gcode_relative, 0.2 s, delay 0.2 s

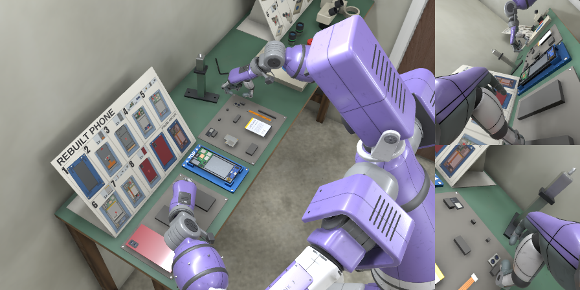R 594 -259 39, 2 1 -100, 93 36 2, 18, tips 17 23 106, 17 70 108, 6 43 74, -10 40 66. L 520 193 58, 47 -27 -84, -31 84 -44, 55, tips 15 1 125, 15 -94 126, 6 -44 74, -10 -40 66. Base. Camera 87 708 1159, 32 -52 -79, -85 -53 0

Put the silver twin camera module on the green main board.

T1 G91 G1 X-0.5 Y-1.2 Z-0.4 A0.0 B0.0 C-7.0 S18.5
T2 G91 G1 X0.0 Y0.0 Z0.0 A0.0 B0.0 C0.0 S55.3
